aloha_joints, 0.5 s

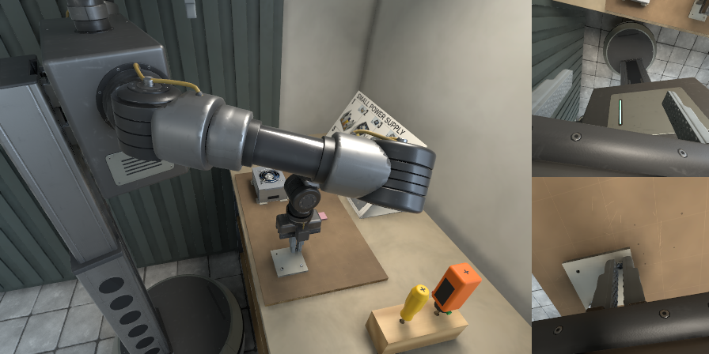R joints 81 45 -122 123 -60 -25 -87, 356 -302 36, 0 0 -100, 94 -34 0, 8. L joints 169 14 -106 115 -46 69 -170, 270 59 592, 0 0 -100, -35 -94 0, 110. Torso joints 826. Base. Camera 1 -700 703, 42 66 -62, 85 -53 1
[2.941, 0.240, -1.842, 2.009, -0.800, 1.211, -2.969, 1.00, 1.420, 0.788, -2.125, 2.153, -1.052, -0.436, -1.520, 0.07, 0.826, 0.000, 0.000, 0.000]

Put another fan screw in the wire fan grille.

[2.940, 0.242, -1.845, 2.011, -0.800, 1.209, -2.971, 1.00, 1.548, 0.684, -2.070, 2.234, -1.166, -0.319, -1.310, 0.05, 0.827, 0.000, 0.000, -0.001]
